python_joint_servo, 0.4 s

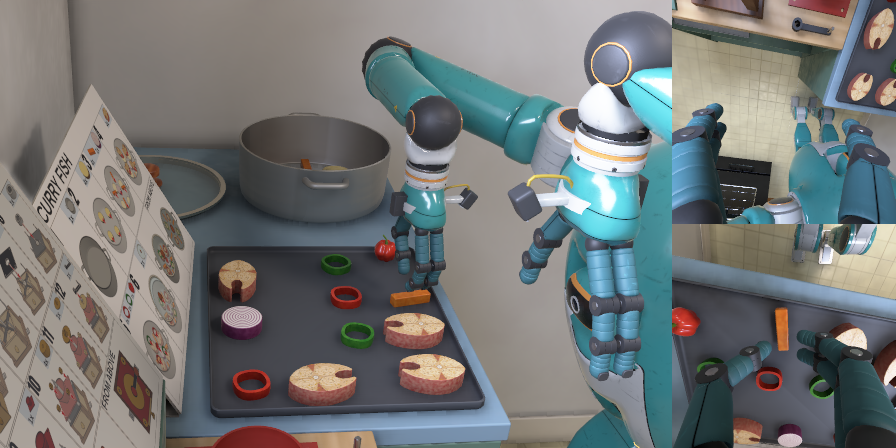R joints 111 77 -64 138 105 -92 -9, 350 -172 58, 0 -2 -100, -11 99 -2, 28, tips 0 -23 146, 12 22 147, -12 22 147. L joints 155 89 -86 113 -51 107 -28, 376 244 264, 0 0 -100, 0 -100 0, 126, tips 0 75 145, 12 -74 147, -12 -74 147. Torso joints 372. Base. Camera 776 783 651, -27 -85 -45, -96 26 8
right.servo_j([1.942, 1.337, -1.118, 2.408, 1.836, -1.605, -0.151])
right.gripper.move(0.028)
right.move_thumb(0.000, -0.023, 0.146)
right.move_index(0.012, 0.022, 0.147)
right.move_middle(-0.012, 0.022, 0.147)
left.servo_j([2.710, 1.547, -1.504, 1.975, -0.891, 1.876, -0.485])
left.gripper.move(0.126)
left.move_thumb(0.000, 0.075, 0.145)
left.move_index(0.012, -0.074, 0.147)
left.move_middle(-0.012, -0.074, 0.147)
torso.move(0.372)
base.move(0.000, 0.000, 0.000)

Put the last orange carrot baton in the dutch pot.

right.servo_j([1.863, 1.334, -1.153, 2.438, 1.727, -1.554, -0.144])
right.gripper.move(0.027)
right.move_thumb(0.000, -0.023, 0.145)
right.move_index(0.012, 0.021, 0.146)
